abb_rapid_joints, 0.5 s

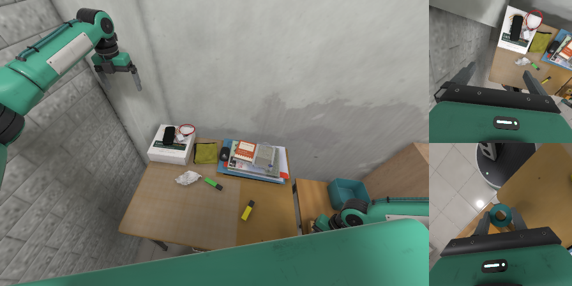R joints 42 87 -104 122 74 -39 -95, 195 -398 123, -21 28 -94, 79 61 1, 47. L joints 87 26 -75 56 79 -100 17, 773 246 474, 1 1 -100, -20 -98 -1, 110. Torso joints 813. Base. Head -8 50. Camera 131 -13 859, 63 -9 -77, -15 -99 0
T_ROB_R: MoveAbsJ [41.7,87.4,-104.3,121.9,73.8,-39.4,-95.0], vmax, fine, tool0;
T_ROB_R: g_MoveTo 47.4;
T_ROB_L: MoveAbsJ [87.4,25.7,-74.7,56.2,79.3,-100.2,17.4], vmax, fine, tool0;
T_ROB_L: g_MoveTo 110.0;
Set_torso [813.0];
Set_base [0.0,0.0,0.0];
Set_head [-8.3,50.4];

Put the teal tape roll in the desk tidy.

T_ROB_R: MoveAbsJ [44.3,97.9,-108.1,111.4,96.2,-37.4,-125.4], vmax, fine, tool0;
T_ROB_R: g_MoveTo 38.0;
T_ROB_L: MoveAbsJ [87.5,25.7,-74.7,56.0,79.3,-100.2,17.3], vmax, fine, tool0;
Set_torso [811.9];
Set_base [0.1,0.0,0.0];
